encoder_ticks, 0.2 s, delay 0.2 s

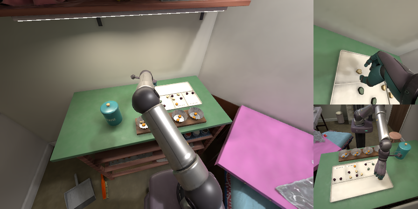R joints -35 61 -36 58 15 36 30, 757 174 61, 0 0 -100, 96 -27 0, 18, tips 15 23 124, 15 70 125, 7 43 74, -10 40 66, -22 39 60. Torso joints 647. Base. Camera 22 151 691, 67 -3 -74, -5 -100 0
1655,2746,1638,2706,2214,2453,2389,18,15,23,124,15,70,125,7,43,74,-10,40,66,-22,39,60,647,0,0,2048

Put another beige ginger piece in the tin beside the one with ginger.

1654,2775,1625,2687,2216,2458,2423,18,15,23,124,15,71,125,7,43,75,-10,40,65,-21,39,59,647,0,0,2048
